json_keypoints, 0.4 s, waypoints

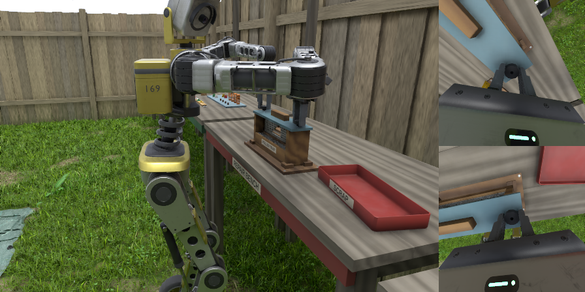R 406 -93 159, 0 0 -100, 20 -98 0, 29. L 358 185 159, 0 0 -100, -73 68 0, 28. Base. Camera 16 -1108 404, 11 95 -30, 99 -12 0
{"right": {"points": [405.7, -93.4, 278.5, 401.0, -69.2, 158.6, 410.6, -116.7, 158.4]}, "left": {"points": [358.5, 185.1, 279.4, 340.9, 201.4, 159.3, 376.0, 168.5, 159.4]}, "base": [0.0, 0.0, 0.000]}

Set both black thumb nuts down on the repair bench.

{"right": {"points": [406.0, -93.3, 280.0, 397.2, -87.6, 160.1, 414.3, -98.4, 160.0]}, "left": {"points": [358.4, 185.3, 280.4, 348.5, 184.6, 160.4, 368.5, 185.7, 160.4]}}
